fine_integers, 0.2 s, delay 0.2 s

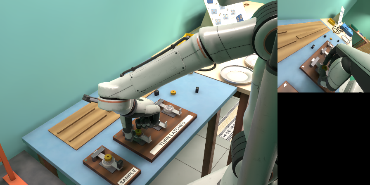R 396 197 42, 0 0 -100, 57 -82 0, 9, tips 25 46 154, 25 89 157, 9 62 105, -14 57 94, -30 55 85. Base. Camera -288 490 736, 75 -34 -57, -44 -90 -4
39641,19712,4208,29913,9447,-4,864,2460,4556,15425,2501,8910,15667,921,6191,10526,-1365,5686,9377,-3017,5543,8473,0,0,0

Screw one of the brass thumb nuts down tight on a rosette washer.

39425,19097,4216,29931,9417,6,845,2443,4581,15432,2489,8742,15646,914,6195,10497,-1367,5684,9378,-2977,5546,8441,-21,-5,3
